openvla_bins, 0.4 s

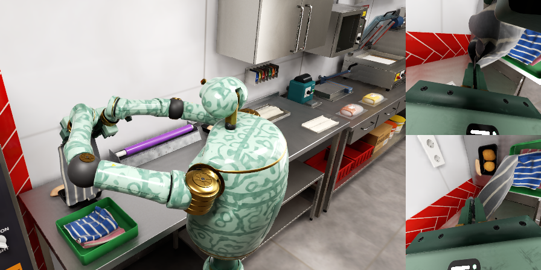R -434 -5 1357, -61 45 65, 50 86 -12, 8. L -518 30 1284, -57 44 70, 51 85 -13, 4. Base. Camera 1105, 3 -88 -48

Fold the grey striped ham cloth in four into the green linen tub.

116 127 127 125 134 130 11 113 125 129 127 137 130 14 128 128 128
